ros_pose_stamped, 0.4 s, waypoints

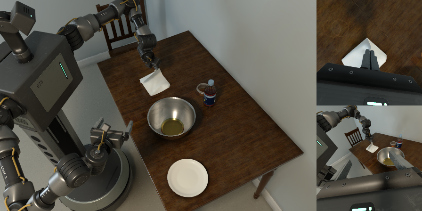R 477 -93 1185, -16 94 -30, 99 17 -2, 110. L 373 553 867, 10 39 -92, 97 -25 0, 2. Camera 908 -574 2016, -28 57 -77, 93 35 -9
right_pose: {position: {x: 0.4768, y: -0.0934, z: 1.1845}, orientation: {x: -0.526, y: -0.613, z: -0.375, w: 0.455}}
right_gripper: {position: 0.1100}
left_pose: {position: {x: 0.3731, y: 0.5528, z: 0.8667}, orientation: {x: -0.774, y: -0.599, z: -0.160, w: 0.125}}
left_gripper: {position: 0.0016}

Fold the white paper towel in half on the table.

right_pose: {position: {x: 0.4769, y: -0.0936, z: 1.1843}, orientation: {x: -0.526, y: -0.613, z: -0.374, w: 0.456}}
left_pose: {position: {x: 0.3900, y: 0.5446, z: 0.8603}, orientation: {x: -0.747, y: -0.636, z: -0.146, w: 0.126}}
left_gripper: {position: 0.0003}
